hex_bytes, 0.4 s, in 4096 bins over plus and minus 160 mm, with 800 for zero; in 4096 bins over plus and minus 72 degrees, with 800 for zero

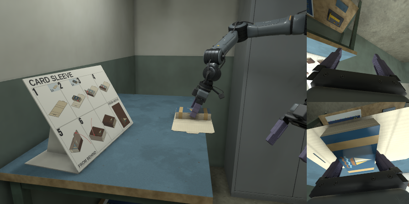R 199 330 1055, -38 92 6, -17 0 -99, 92. L 361 272 544, -61 77 -20, 32 0 -95, 94. Base. Camera 359, 0 26 97, 100 0 0

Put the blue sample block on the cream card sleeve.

7987F16DC800806800000800800800800800800000800800800
